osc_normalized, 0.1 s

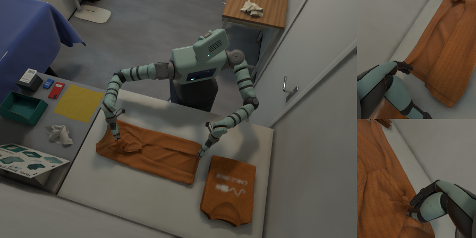R 376 -597 87, 14 -1 -99, 99 -6 14, 7, tips 13 30 105, 18 49 105, 3 50 105. L 581 -97 72, 1 0 -100, -62 78 -1, 81, tips 12 22 96, 18 -101 97, 3 -102 98. Base. Camera 896 -350 1315, -40 11 -91, 24 97 1

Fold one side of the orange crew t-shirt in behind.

[0.019, 0.005, -0.006, -0.002, 0.011, 0.088, 0.16, 0.000, -0.035, 0.000, 0.000, 0.030, 0.000, 0.000, 0.036, 0.000, 0.000, 0.000, 0.000, 0.000, 0.000, 0.000, -1.00, 0.000, 0.000, 0.000, 0.000, 0.000, 0.000, 0.000, 0.000, 0.000, 0.000, 0.000, 0.000]
